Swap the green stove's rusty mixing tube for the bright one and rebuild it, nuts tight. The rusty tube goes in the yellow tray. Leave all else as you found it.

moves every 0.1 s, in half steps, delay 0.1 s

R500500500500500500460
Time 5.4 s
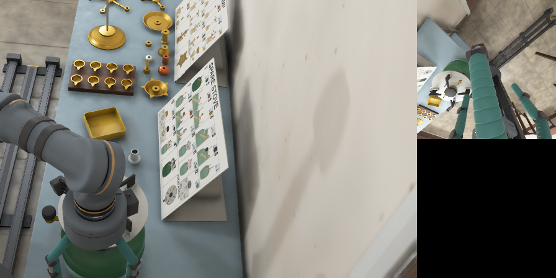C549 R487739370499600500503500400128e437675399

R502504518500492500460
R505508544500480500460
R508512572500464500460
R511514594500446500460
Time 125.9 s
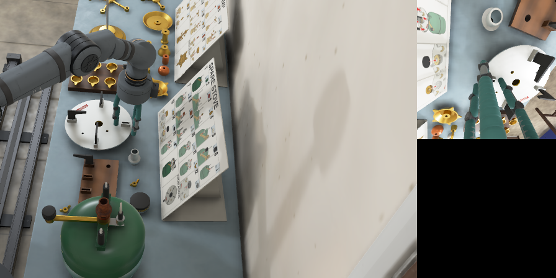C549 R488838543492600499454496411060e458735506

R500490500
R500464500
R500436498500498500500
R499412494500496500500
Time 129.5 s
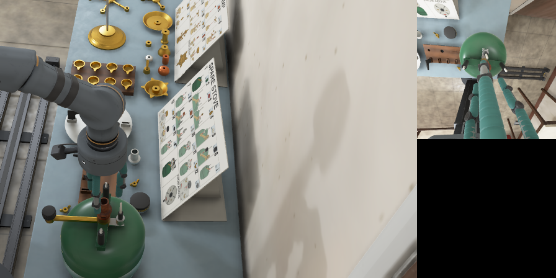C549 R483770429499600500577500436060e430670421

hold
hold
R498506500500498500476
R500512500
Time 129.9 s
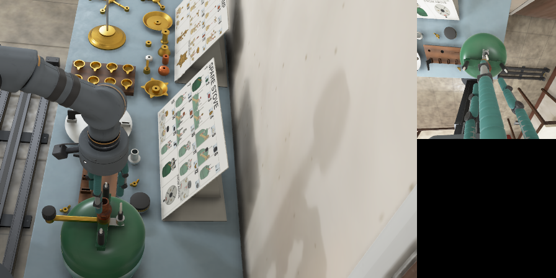C549 R483771429500600500577500436060e431670421

R500514500
R500516500
R500524500
R500532500
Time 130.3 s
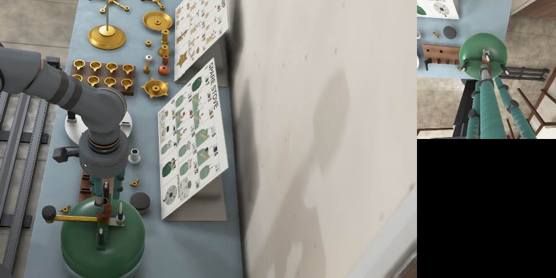C549 R483774429499600500577500436036e433671421

R500532500
R500524500
R500512500
R498504500
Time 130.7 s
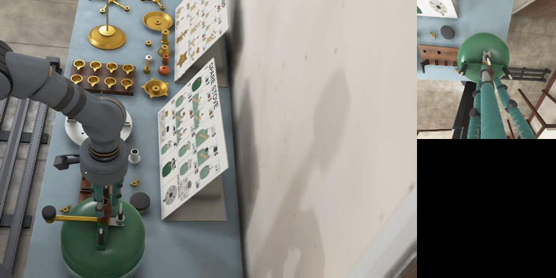C549 R483780429499600500577500436036e435673421

hold
hold
R500500500500500500474
hold
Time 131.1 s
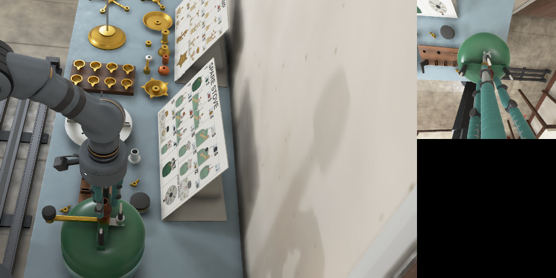C549 R483781429499600500577500436036e435673421

hold
hold
hold
hold
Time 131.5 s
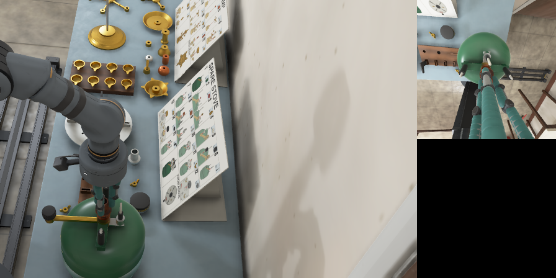C549 R483781429499600500577500436023e435673421

hold
hold
R500494500
R500470500
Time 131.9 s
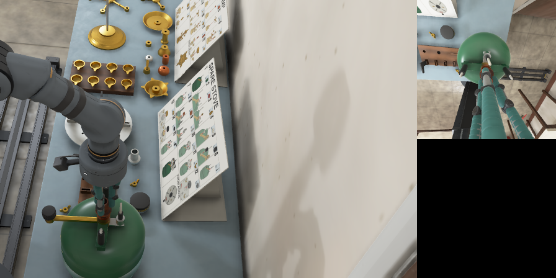C549 R483780429499600500577500436022e435673421

R500440500
R497414505
R489404515500500500500
R467432550
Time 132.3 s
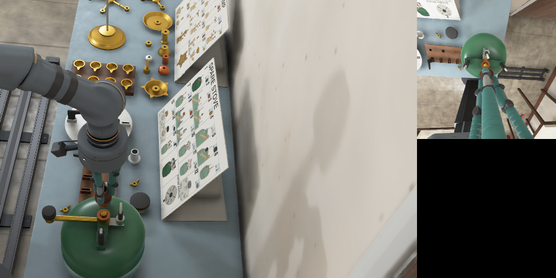C549 R482763431500600500577500436022e427669421

R443472585e457488519
R433510602
R435536595
R446564582502498501500
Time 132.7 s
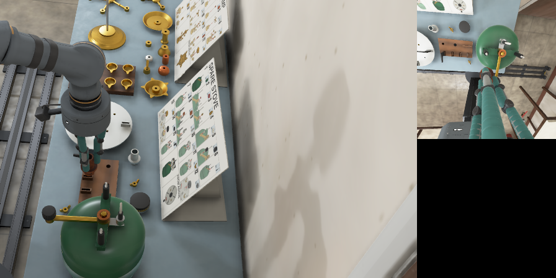C549 R469763451501600499577499436022e420667427

R455584567
R462592555
R468592545
R474590537
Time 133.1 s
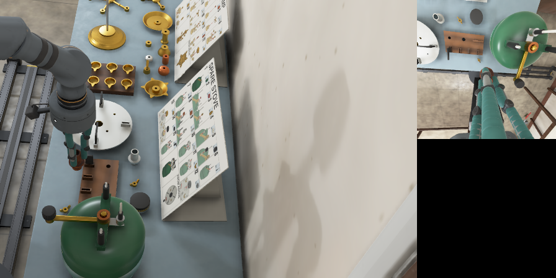C549 R461783463500600499578499437022e426669437

R478588535
R479586532502498500500
R481582530
R482574527
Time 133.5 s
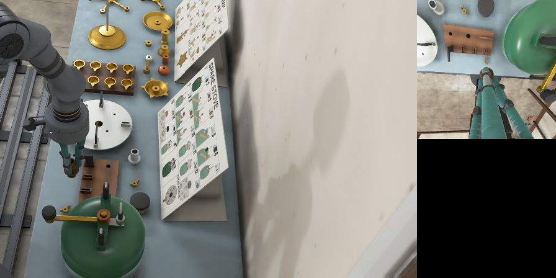C549 R456802471500600499578499438022e435676451

R484570525
R484566525e521548548
R486560524
R486554520
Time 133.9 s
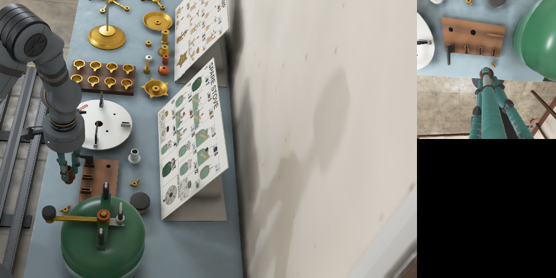C549 R452817476500600499578499438022e440687463

R488552518
R491548515
R493544512
R496538507500498500500
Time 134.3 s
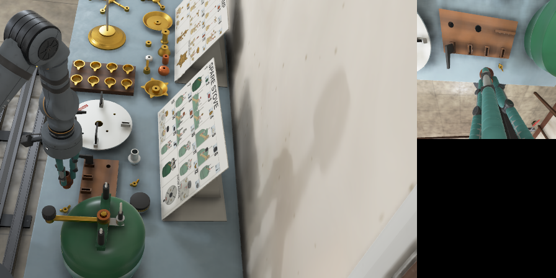C549 R450829480500600500578500438022e443696471

R497534503
R499530502502500500500
R500526500
R500520500
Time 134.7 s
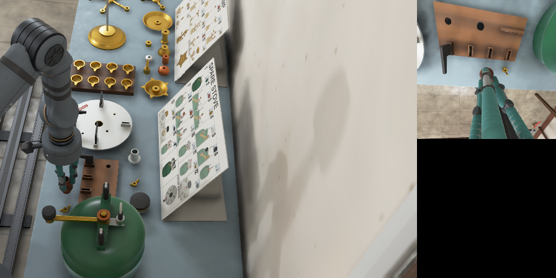C549 R450836480500600500579500438022e445703473

R500516500
Re477516467
R500502498
Re475506465
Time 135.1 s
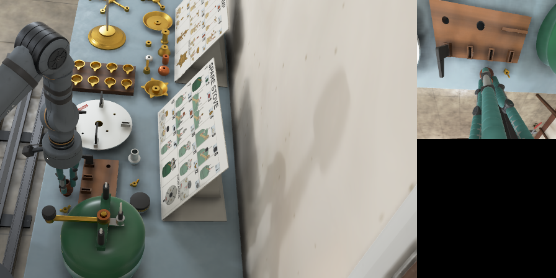C549 R450838480500600500579500438022e445705474

Re475506467
R500500500
hold
hold
R500502500
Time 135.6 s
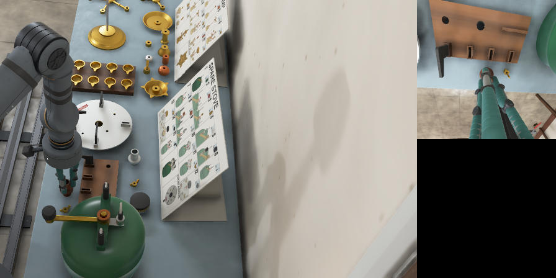C549 R450838480500600500579500438022e445705474

hold
hold
R500504500500500500514
hold
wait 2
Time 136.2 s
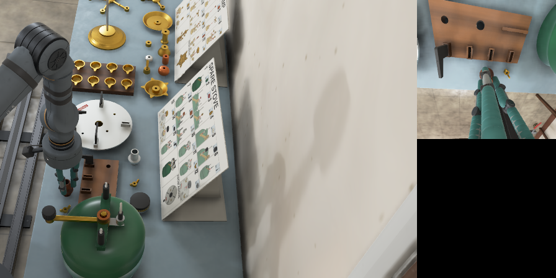C549 R450839480500600500579500438030e445705474

hold
hold
R500486500
R500460500e484464479
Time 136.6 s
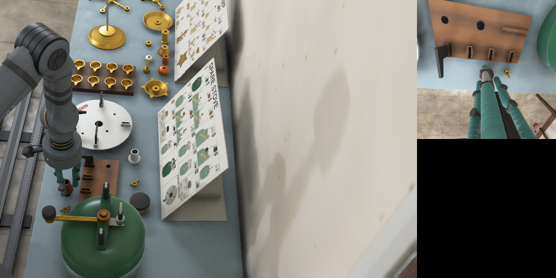C549 R450837480500600500579500438036e445704474

R508438506e477450465
R525428516e485448465
R549442537
R577468559
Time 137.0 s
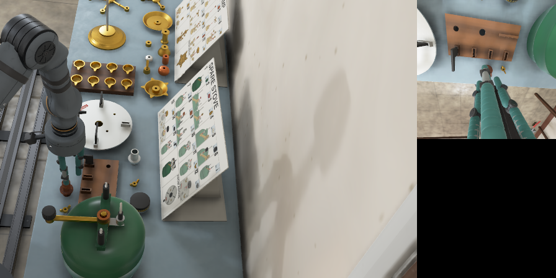C549 R455823484500600501579500438036e442694467

R594486571
R597492574
R597490572
R597490572
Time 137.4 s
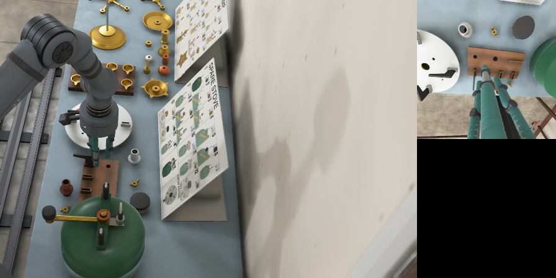C549 R477821500499600500579501438036e452699474

R591496568
R581504560
R561522544
R531542523
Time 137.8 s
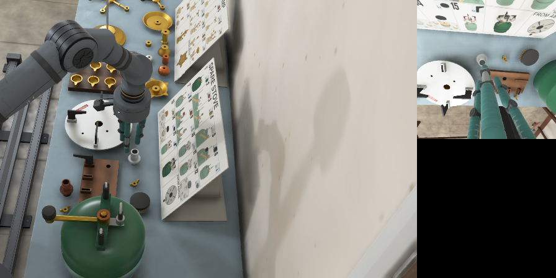C549 R494822512499600500579501438036e461710482

R510542508
R503522503
hold
hold
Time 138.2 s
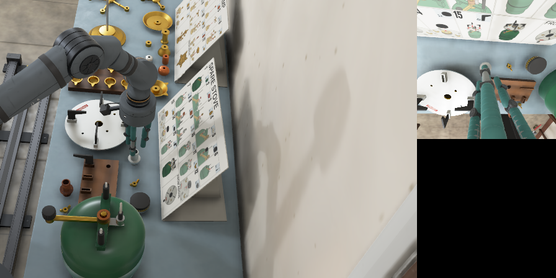C549 R495828513500600500579500438036e462714484

hold
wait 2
R500500498
hold
hold
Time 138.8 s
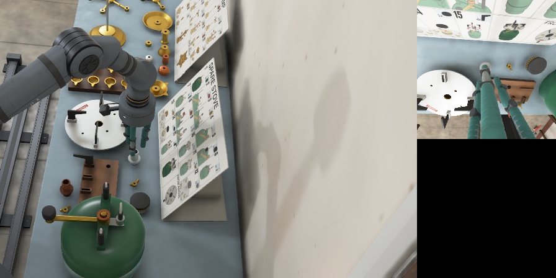C549 R495828513500600500579500438036e462714484

hold
R499518502
R500534502
R502538501
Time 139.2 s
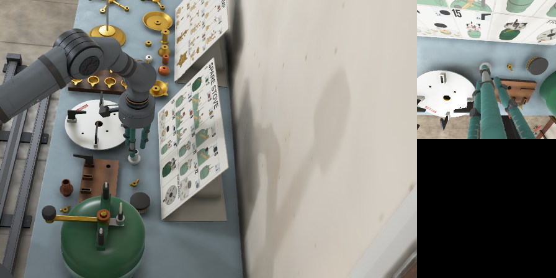C549 R495831513500600500579500438036e463717485

R502532501
R500526500
R500520500
R500512500
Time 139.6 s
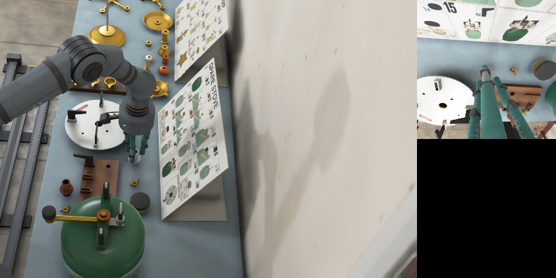C549 R495837513500600500579500438036e464721486

hold
hold
hold
R500500500500500500474
hold
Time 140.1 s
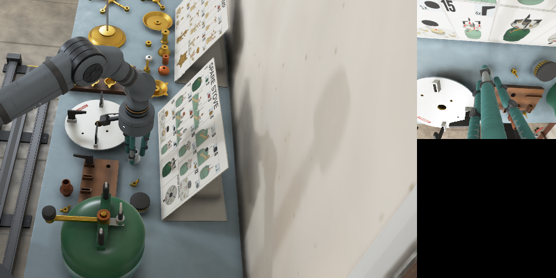C549 R495838513500600500579500438036e464722486

hold
hold
hold
hold
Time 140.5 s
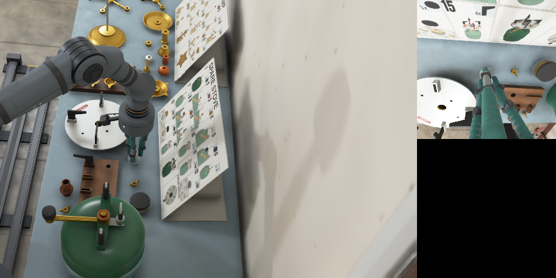C549 R495838513500600500579500438023e464722486

hold
hold
R500484500
R500456500
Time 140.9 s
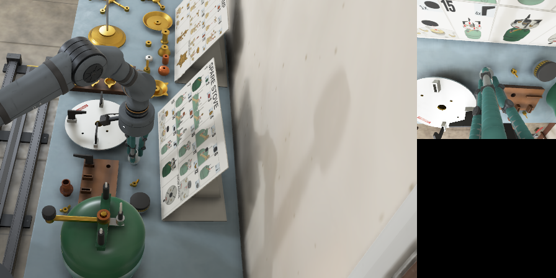C549 R495838513500600500579500438022e464721485

R498428492
R496410474
R492402452
R491402432
